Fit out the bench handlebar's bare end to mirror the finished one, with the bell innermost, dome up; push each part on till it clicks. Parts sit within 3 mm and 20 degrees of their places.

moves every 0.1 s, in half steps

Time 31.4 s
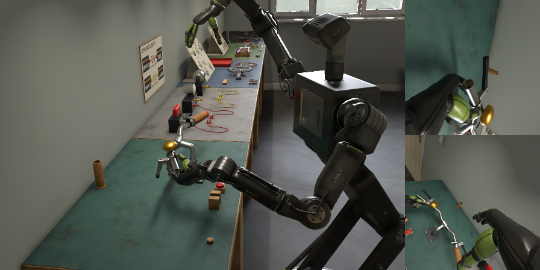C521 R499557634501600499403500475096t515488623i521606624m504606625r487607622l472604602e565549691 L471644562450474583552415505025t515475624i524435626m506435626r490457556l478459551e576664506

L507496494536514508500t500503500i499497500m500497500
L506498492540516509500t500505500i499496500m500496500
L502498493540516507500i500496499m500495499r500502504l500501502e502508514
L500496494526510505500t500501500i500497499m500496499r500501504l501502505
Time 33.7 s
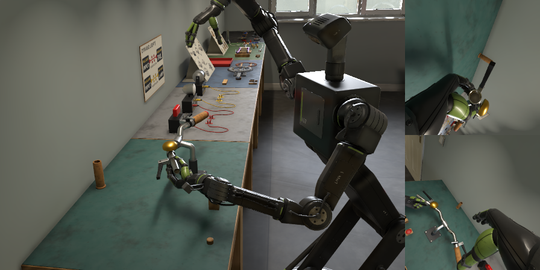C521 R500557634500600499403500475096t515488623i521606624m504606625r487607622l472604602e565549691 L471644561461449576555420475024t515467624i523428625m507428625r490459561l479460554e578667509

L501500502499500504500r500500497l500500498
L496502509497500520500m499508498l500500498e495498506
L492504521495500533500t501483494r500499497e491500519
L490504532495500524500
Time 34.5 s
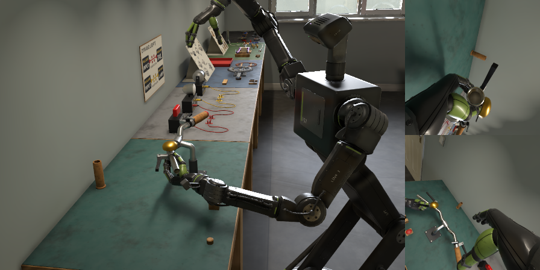C521 R500557634500600499403500475096t515488623i521606624m504606625r487607622l472604602e565549691 L469644568469445578568430477024t517469624i523431624m507430624r490458557l479459551e575667515

L497502532t499481494l500499499
L497500540
L495500547t500480493i500502499r500499499
L497500547
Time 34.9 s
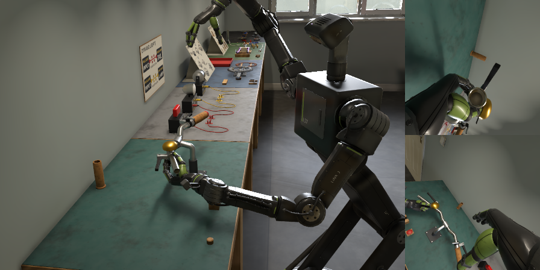C521 R500557632500600500403500475096t515488623i521606624m504606625r487607622l472604602e565549691 L468645569468445577568430478024t519472625i523433624m507433623r490457556l478458551e575667517

L498498544
hold
hold
L500496529t496479495
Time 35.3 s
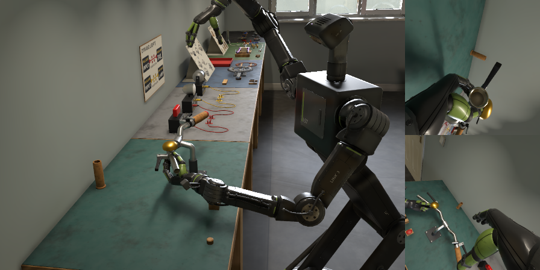C521 R500557633500600500403500475096t515488623i521606624m504606625r487607622l472604602e565549691 L468645570469444577568431478025t522473624i523434623m507432623r490457556l478458550e575667517

L503496518t495484497i500497501m499500501r500500501l500500501
L504496507t494488498i500496502m499499501r500501502l501501502
L504498501i500497501
L506498492
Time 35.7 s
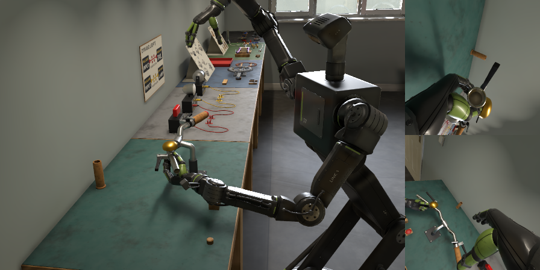C521 R500557634501600499403500475096t515488623i521606624m504606625r487607622l472604602e565549691 L469644569470445578568430477026t519470625i523430625m506430625r490458558l479459552e575667516

L507498488t497489497m500502499r500500502l500500502
L505500488m500504499
Lt500490497i500502499m500506498
L504502491t500489497i500503499
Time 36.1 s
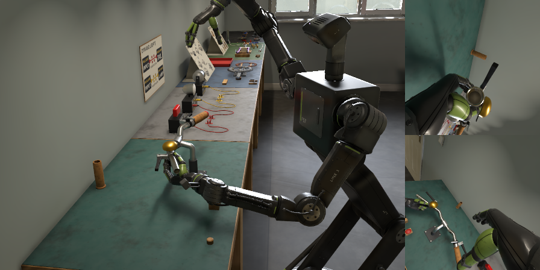C521 R500557635500600499403500475096t515488623i521606624m504606625r487607622l472604602e565549691 L469644568470445578567430477025t518469624i523429625m506428625r490458559l478459554e575667515

Lt501488496m500507497r500500499l501500499
Lt501490497m500506498
Lt500497499i500501500m500502499l500500499
Lt500502500i500499500m500499500r500500501l500500501
Lt500504500i500496500m500497500r500500501
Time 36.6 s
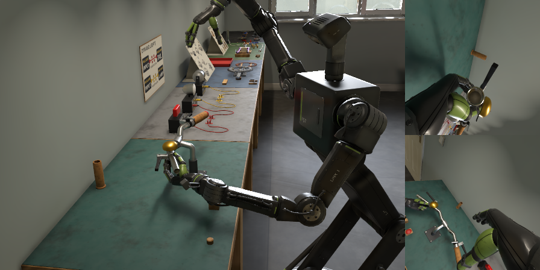C521 R500557634500600499403500475096t515488623i521606624m504606625r487607622l472604602e565548691 L469644568470445578568430477026t518469624i523429625m506428625r490458559l478459553e576667515

Lt500505500i500494500m500494500l500500501
Lt499512500r500500502l500501502
Lt498511500i500499501m500500501r500500503l500501504
Lt498507500
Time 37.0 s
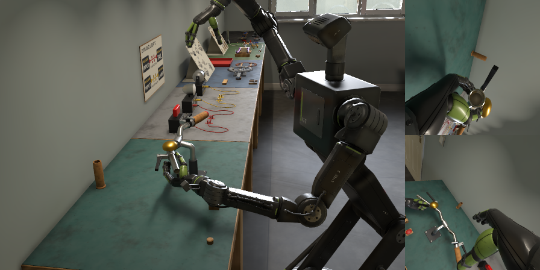C521 R500557634501600499403500475096t515488623i521606624m504606625r487607622l472604602e565549691 L469645567470445578567430477042t517480625i523424625m506423625r490458561l478460556e576667514

L506498498t499501500m500502500r500500502l501501503
L513500486r500500502l501500501
L523506472l501500501
L546516470l500500501
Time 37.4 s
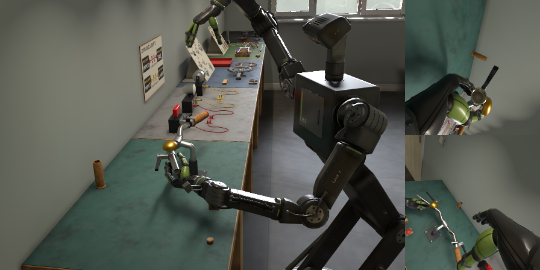C521 R500557634501600499403500475096t515488623i521606624m504606625r487607622l472604602e565549691 L471645564470445578568430477042t516482625i523425625m506425625r490458564l479461559e578668513

L564524475r500501501
L574508481t499500500
L575486480498500501500r500501501
L570464476494502502500r500501501
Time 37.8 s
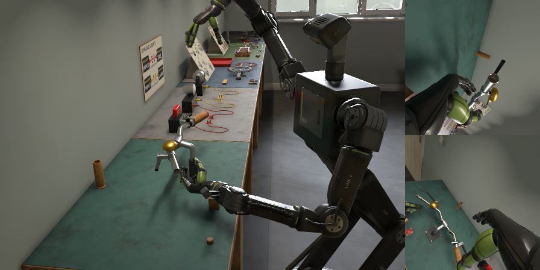C521 R500557634500600499403500475096t515488623i521606624m504606625r487607622l472604602e565549691 L486647560469446578567430478042t515482625i523425625m506425625r490459565l478461559e592673506

L561452466488504503500
L544446444473508508500
L529446421458512512500
L519444407451514512500
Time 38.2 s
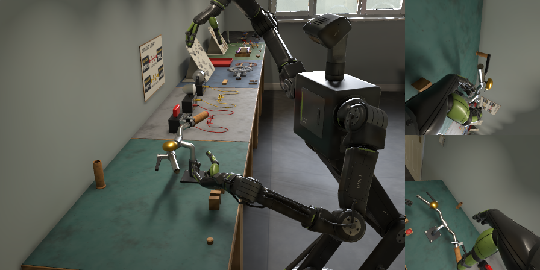C521 R500557634500600499403500475096t515488623i521606624m504606625r487607622l472604602e565549691 L495639551474457586569429485042t515482625i523425625m506425625r490460566l478461559e596666491

L518444405448516513500
L517444408448516513500
L518448411448514513500
L518452411448514513500
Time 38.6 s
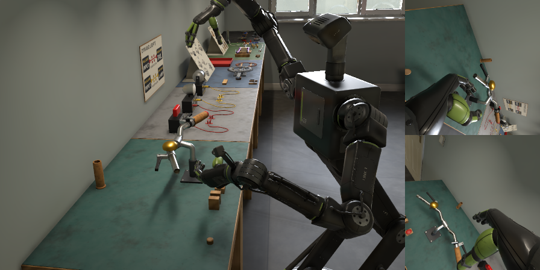C521 R500557634500600499403500475096t515488623i521606624m504606625r487607622l472604602e565549691 L500628529488496599575435507042t515482625i523425625m506425625r490460566l478461559e593649475

L520458411448516513500
L520464411448516513500
L518472411446514514500
L519476413446514514500
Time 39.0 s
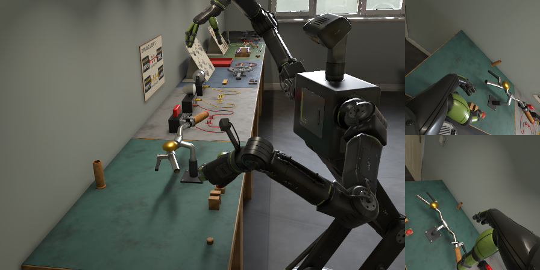C521 R500557634500600499403500475096t515488623i521606624m504606625r487607622l472604602e565549691 L503623512497530595582446520042t515482625i523425625m506425625r490460566l478461559e591634468

L519476415445514512500
L520478417445514512500
L520480417448514513500
L520482419448514513500
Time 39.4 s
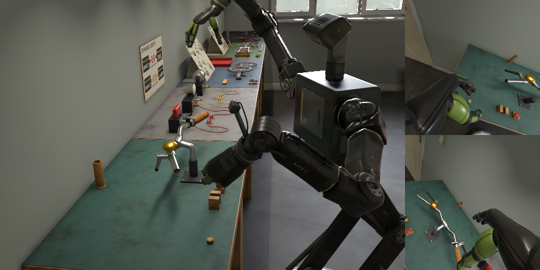C521 R500557634500600499403500475096t515488623i521606624m504606625r487607622l472604602e565549691 L507620490501569573590467530042t515482625i523425625m506425625r490460566l478461559e591623464

L522482419445514512500
L522482419445514512500
L520482419448514513500
L521484421448514513500
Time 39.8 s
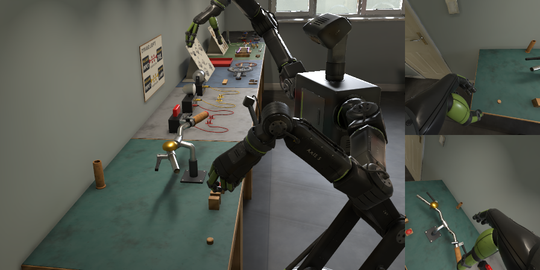C521 R500557634500600499403500475096t515488623i521606624m504606625r487607622l472604602e565549691 L512617470500592540595487529042t515482625i523425625m506425625r490460566l478461559e595616461

L521484421446514514500
L523486421445514512500
L523488421447514511500
L521488427451514512500
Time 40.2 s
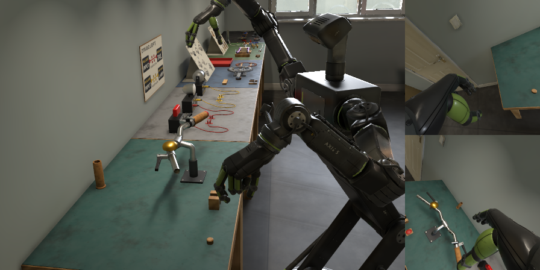C521 R500557634500600499403500475096t515488623i521606624m504606625r487607622l472604602e565549691 L516615451494600502598506520042t515482625i523425625m506425625r490460566l478461559e602613458

L517490437457512510500e547492491
L513492457469508507500
L508494477483504505500
L504496493
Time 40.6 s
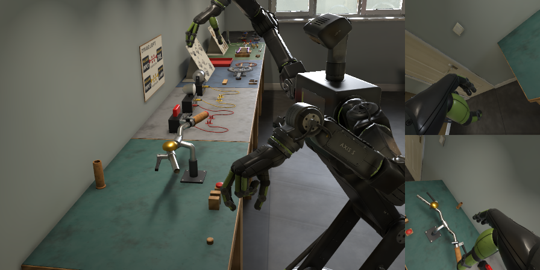C521 R500557633500600499403500475096t515488623i521606624m504606625r487607622l472604602e565549691 L518614441488597480598514511042t515482625i523425625m506425625r490460566l478461559e609612457

L502498499498500501500
hold
hold
hold
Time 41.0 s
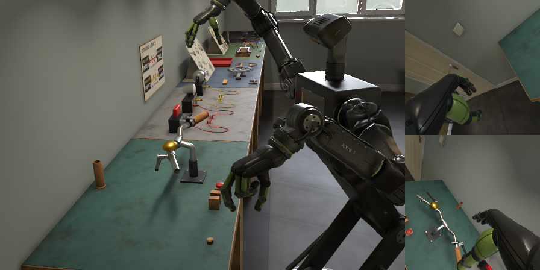C521 R500557633500600499403500475096t515488623i521606624m504606625r487607622l472604602e565549691 L518614440487597478598515510042t515482625i523425625m506425625r490460566l478461559e610612457

hold
L503496503
L502496506
hold
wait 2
